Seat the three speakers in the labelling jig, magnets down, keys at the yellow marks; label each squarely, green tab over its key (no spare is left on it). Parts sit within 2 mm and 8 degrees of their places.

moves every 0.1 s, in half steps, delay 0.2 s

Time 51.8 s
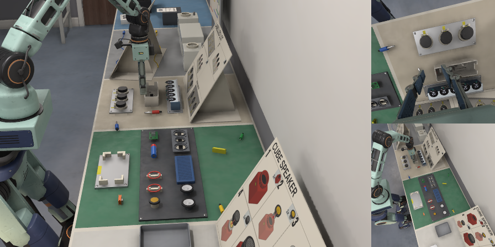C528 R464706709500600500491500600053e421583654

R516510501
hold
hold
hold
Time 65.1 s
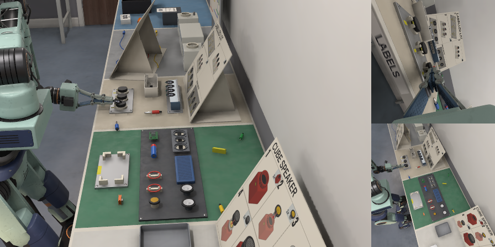C528 R427718704599514505514401501005e355621690

hold
R500502500
R503506500500498500500
R503508500
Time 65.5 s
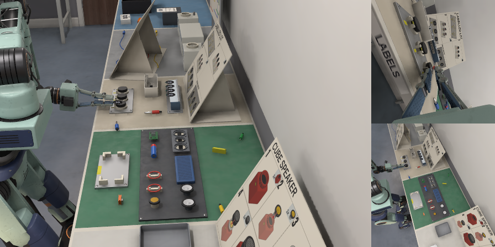C528 R427718704599514505514401501013e355621690

R501508502
R500506503
R498504501
R496502498
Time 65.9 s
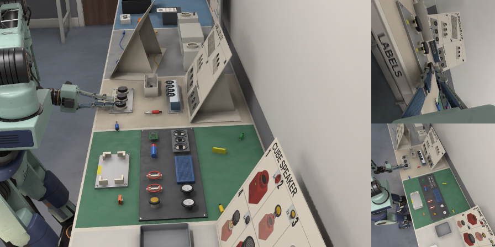C528 R427720704599514506514401501013e355622690

R492500496
R492496496
R494492495
R498490494
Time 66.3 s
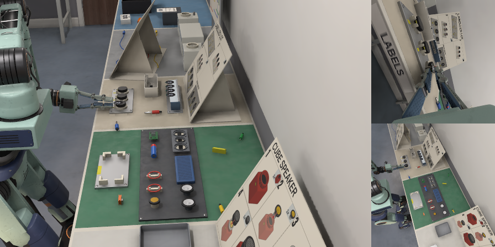C528 R426720704599514506514401501013e354622690

R502486496
R503488498
hold
hold
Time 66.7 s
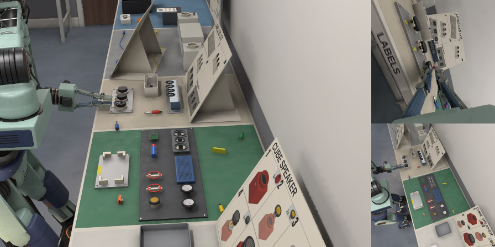C528 R426717703599514506514401501013e354620689

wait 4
R503500500
R506502501
R506500501
R506500501
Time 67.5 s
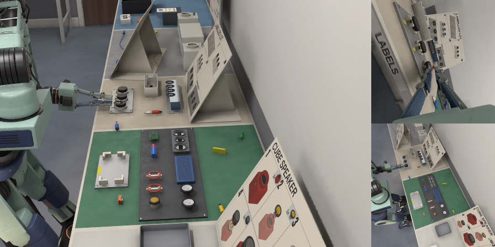C528 R426717703599514506514401501013e354620690

R506500501
R506500501500500503500
R506498501499500508500
R506496501499500511500
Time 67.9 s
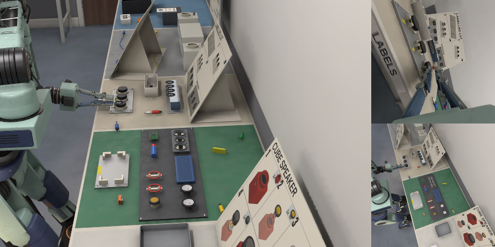C528 R427717703599514506514401501013e355619690

R506498501500500513500
R506498501499500516500
R507496500499500518500
R508496501499500518500
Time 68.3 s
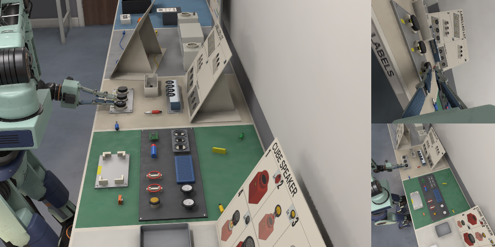C528 R429717703597523506523403501013e359612688

R506498501500500513500
R503500500500500507500
hold
hold
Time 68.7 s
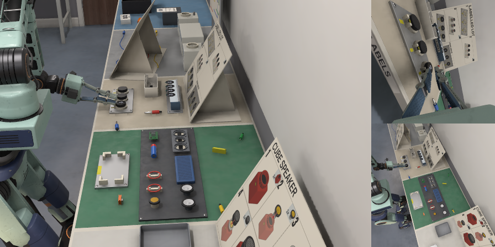C528 R430716703594533506533406502013e363605686

hold
hold
R498494501
R500488500
R507488502
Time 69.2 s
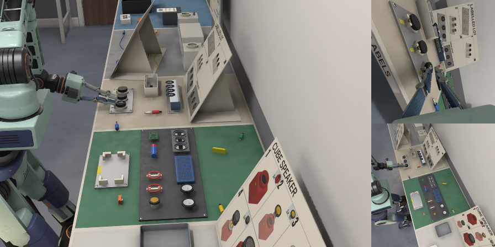C528 R430716703594534506534406502013e363605686

R516492505
R523496507
R526500508
R519506505
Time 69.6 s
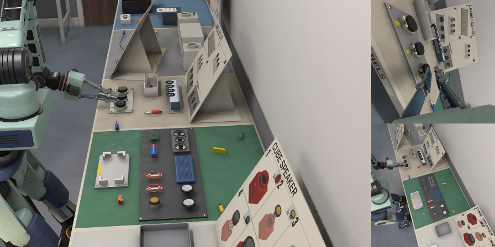C528 R433714704594534506534406502013e365603685

R507510502
R500510500
R500510500
hold
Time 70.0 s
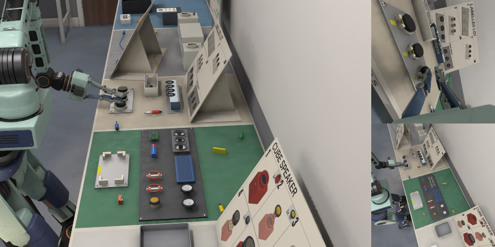C528 R435715705594534506534406502013e366605686

hold
hold
R500498500
R500494500
R503488500
